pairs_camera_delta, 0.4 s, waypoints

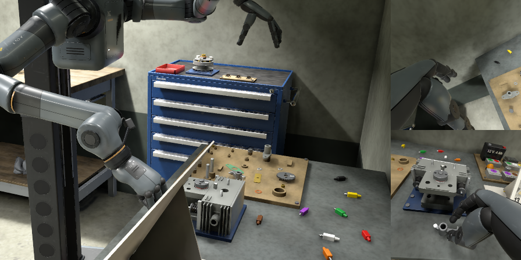R -97 172 1021, 14 75 65, 81 29 -51, 5, tips 17 31 123, 25 61 124, 6 44 75, -13 40 66. L 204 -283 1373, -4 95 32, -99 -7 7, 96, tips 17 13 122, 29 -106 123, 6 -107 125, -18 -107 121. Base. Camera 522, 4 -95 -32

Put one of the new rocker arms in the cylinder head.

R: position x=-2 y=+22 z=+6 rotation rx=+0.0 ry=+0.5 rz=+0.1 thumb thumb_x=+0 thumb_y=-1 thumb_z=+0 index index_x=+0 index_y=+0 index_z=+0 middle middle_x=+0 middle_y=+0 middle_z=+0 ring ring_x=+0 ring_y=+0 ring_z=+0 | L: position x=+0 y=+0 z=+0 | base forward=+0 left=+0 turn_left=+0.0
